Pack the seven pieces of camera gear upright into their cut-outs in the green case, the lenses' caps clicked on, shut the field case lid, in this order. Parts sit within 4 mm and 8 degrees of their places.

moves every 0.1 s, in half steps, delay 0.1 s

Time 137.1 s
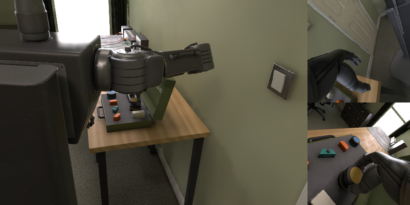C529 R485645518500600500452500588051t513507604i520570605m505570605r492534548l482534544e541566449 L437634450505600503413503550058t513496605i520425605m505425606r491466556l482467550e343580463

R499500497501500498500
R499504497504500498500
R501506496508500496500t500516499r500501499l500501499
R501508496508500496500
R501510496
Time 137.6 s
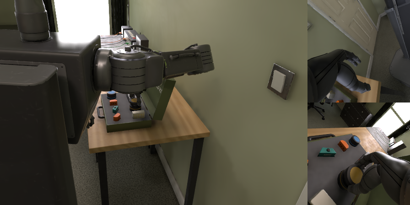C529 R485646518502600503452498588051t512507604i520570605m505570605r492535547l482534543e542567449 L437634450505600503413503550058t513496605i520425605m505425606r491466556l482467550e343580463

R499512497
R498510499
R498510499
R499508497
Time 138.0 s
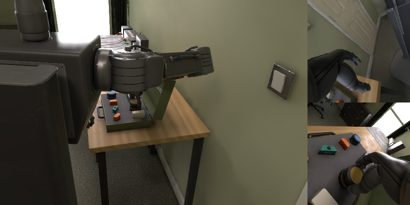C529 R485648518503600504452498588051t512506604i520570605m505570605r492535547l482535543e542568448 L437634450505600503413503550058t513496605i520425605m505425606r491466556l482467550e343580463

R499506497
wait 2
Rt501508500i500496500m500496499
Rt501500500i500500501m500500501
Rt500499500i500501500m500501500
Rt500499500i500502500m500501500
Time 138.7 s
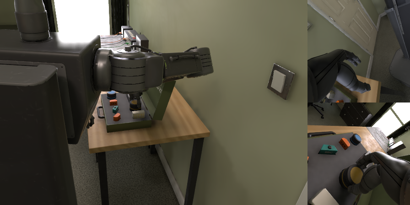C529 R485648518503600504452498588053t512505604i520571606m505571605r492535547l482535543e541569448 L437634450505600503413503550058t513496605i520425605m505425606r491466556l482467550e343580463

Rt500498500i500502500m500502500
Rt500497500i500503500m500503500
Rt500496500i500505500m500505500r500499503l500500502
Rt501498500l500499503
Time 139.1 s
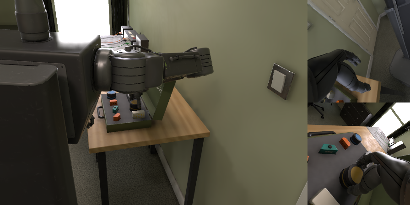C529 R485649518503600504452498588058t512503604i520574605m505574605r492535547l482535543e541569448 L437634450505600503413503550058t513496605i520425605m505425606r491466556l482467550e343580463

Rr500499506l500499505
hold
R499490497
R499474494r500500502l500500501
